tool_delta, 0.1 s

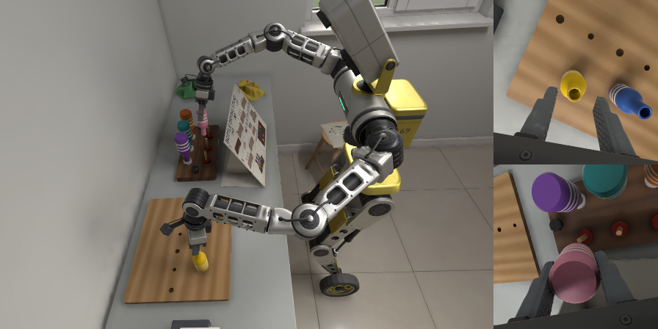R -228 748 1001, -20 94 -28, -1 29 96, 43. L -205 827 449, -20 98 -5, -27 0 96, 42. Base. Camera 1003, -4 73 69, 100 5 0

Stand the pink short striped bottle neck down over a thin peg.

R502526513482500496490 L500500500 B500500500
